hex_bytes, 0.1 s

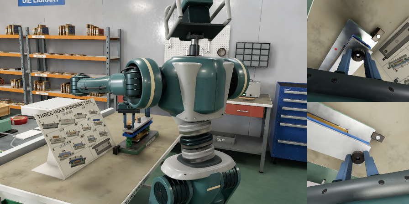R -27 418 1579, 0 100 0, -28 0 96, 27. L -119 418 1337, 0 100 0, -100 0 -4, 29. Base. Camera 561, 1 21 98, 100 -2 0

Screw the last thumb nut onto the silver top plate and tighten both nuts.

8008008007FC802A4DFFF7FD8098008037FAA41FFF800800800
